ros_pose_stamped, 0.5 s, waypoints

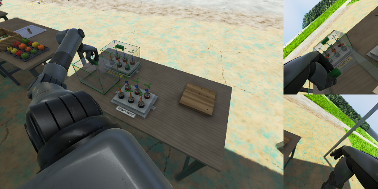R 513 -303 1390, 0 0 -100, 100 0 0, 96, tips 17 -13 122, 29 106 123, 6 107 125, -18 107 121. L 298 818 1003, 0 0 -100, -94 -34 0, 13, tips 17 -30 123, 25 -59 125, 6 -60 124, -13 -40 63. Base. Head 52 50. Camera 98 61 1517, 40 50 -77, 78 -62 0
right_pose: {position: {x: 0.5134, y: -0.3027, z: 1.3902}, orientation: {x: -0.707, y: -0.707, z: 0.000, w: 0.000}}
right_gripper: {position: 0.0960}
right_thumb: {thumb_x: 0.0168, thumb_y: -0.0128, thumb_z: 0.1219}
right_index: {index_x: 0.0291, index_y: 0.1060, index_z: 0.1235}
right_middle: {middle_x: 0.0056, middle_y: 0.1070, middle_z: 0.1246}
right_ring: {ring_x: -0.0180, ring_y: 0.1068, ring_z: 0.1211}
left_pose: {position: {x: 0.2983, y: 0.8180, z: 1.0027}, orientation: {x: 0.818, y: -0.575, z: 0.000, w: 0.002}}
left_gripper: {position: 0.0130}
left_thumb: {thumb_x: 0.0167, thumb_y: -0.0301, thumb_z: 0.1233}
left_index: {index_x: 0.0246, index_y: -0.0594, index_z: 0.1249}
left_middle: {middle_x: 0.0056, middle_y: -0.0598, middle_z: 0.1242}
left_ring: {ring_x: -0.0132, ring_y: -0.0401, ring_z: 0.0635}
base: {forward: 0.0000, left: 0.0000, turn_left: 0.000}
head: {pan: 0.899, tilt: 0.873}

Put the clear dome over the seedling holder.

right_pose: {position: {x: 0.5133, y: -0.3035, z: 1.3902}, orientation: {x: -0.707, y: -0.707, z: 0.000, w: 0.000}}
right_thumb: {thumb_x: 0.0168, thumb_y: -0.0127, thumb_z: 0.1219}
left_pose: {position: {x: 0.2994, y: 0.8147, z: 1.0916}, orientation: {x: 0.821, y: -0.572, z: 0.000, w: 0.001}}
left_gripper: {position: 0.0004}
left_thumb: {thumb_x: 0.0188, thumb_y: -0.0466, thumb_z: 0.1179}
left_index: {index_x: 0.0236, index_y: -0.0499, index_z: 0.1222}
left_middle: {middle_x: 0.0056, middle_y: -0.0527, middle_z: 0.1211}
left_ring: {ring_x: -0.0132, ring_y: -0.0401, ring_z: 0.0580}
base: {forward: 0.0001, left: 0.0000, turn_left: 0.000}
